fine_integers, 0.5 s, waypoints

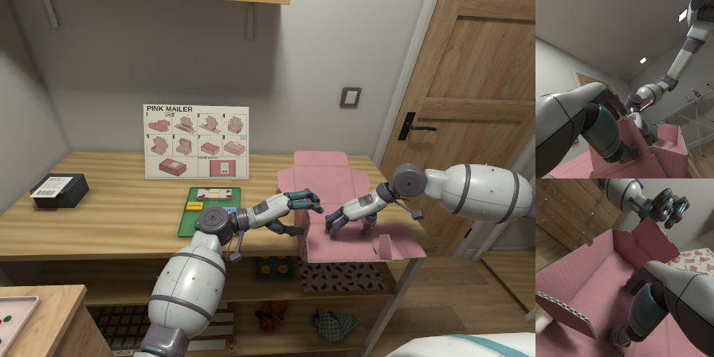R 698 -8 24, 18 0 -98, 0 100 0, 88, tips 21 4 154, 30 112 155, 6 112 155. L 634 161 139, 18 -87 -46, -8 45 -89, 69, tips 22 -13 153, 30 -103 155, 6 -103 155. Base. Camera 89 338 649, 82 -9 -56, -7 -100 6
69784,-797,2449,24,29632,5,8771,2092,393,15356,2985,11162,15481,563,11247,15451,63383,16080,13908,-2459,25837,-15690,6932,2154,-1331,15322,2984,-10315,15488,599,-10290,15461,0,0,0

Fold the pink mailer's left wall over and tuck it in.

69258,-1147,9340,16,29951,973,9574,2099,-20,15354,3042,11581,15511,565,11592,15448,58986,23957,11762,-1731,26619,-15278,6957,2175,-1278,15324,2986,-10299,15487,596,-10249,15457,-1,17,7
